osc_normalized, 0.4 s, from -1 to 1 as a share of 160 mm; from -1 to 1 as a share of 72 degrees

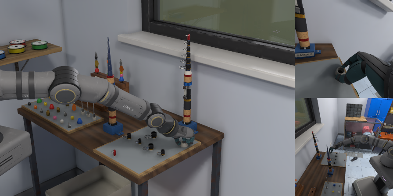R 565 -440 27, 46 21 -87, 41 -91 0, 12, tips 13 22 105, 13 56 105, 5 37 57. Base. Camera -677 -905 748, 83 41 -38, 43 -90 -2

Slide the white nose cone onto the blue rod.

[-0.035, 0.110, 0.397, 0.001, 0.000, 0.009, 1.00, 0.000, 0.000, 0.000, 0.000, 0.000, 0.000, 0.000, 0.000, 0.000, 0.000, 0.000, 0.000]
